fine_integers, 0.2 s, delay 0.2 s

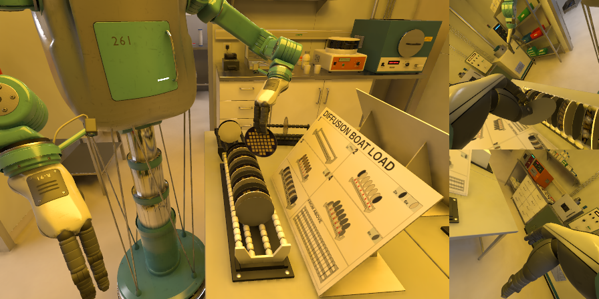R 487 -274 213, 0 0 -100, 100 0 0, 96, tips 15 -12 123, 21 106 124, 4 106 125. L 385 206 235, 3 -6 -100, -41 91 -7, 0, tips 15 -41 124, 22 -52 125, 4 -53 125. Base. Camera 787 -267 517, -66 56 -50, 64 77 1
48679,-27423,21261,22215,22207,-15,9600,1503,-1203,12307,2121,10563,12425,405,10632,12533,38507,20625,23544,-6533,30518,-1077,0,1528,-4125,12370,2156,-5187,12469,377,-5344,12476,0,0,0

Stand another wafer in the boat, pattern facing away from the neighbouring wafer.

48690,-27438,21246,22222,22206,-4,9600,1500,-1198,12309,2123,10560,12426,403,10630,12534,45102,12327,24610,-10731,28239,-647,0,1528,-4925,12070,2081,-4646,12300,438,-5006,12310,-11,8,0
